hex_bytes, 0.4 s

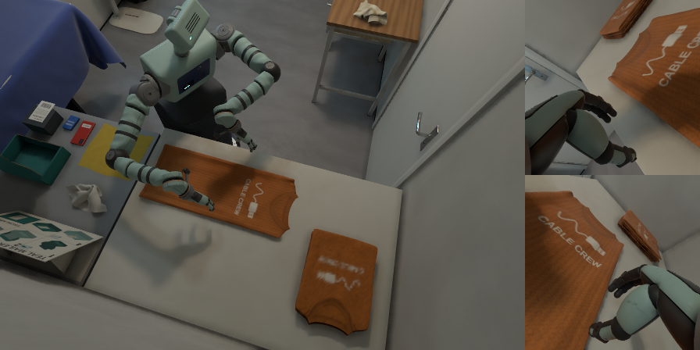R -235 1229 428, 0 100 0, 90 0 -43, 51, tips 13 7 104, 18 71 106, 3 71 105. L -70 1217 703, 0 100 1, -91 0 42, 52, tips 13 -7 105, 18 -71 105, 3 -71 105. Base. Camera 1315, 1 91 42, 100 -1 0

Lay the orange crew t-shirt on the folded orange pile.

7F07F98958028086C95BF800800800800800800800800800AA7A178E97FF7FD6DA5B7800800800800800800800800800800800800
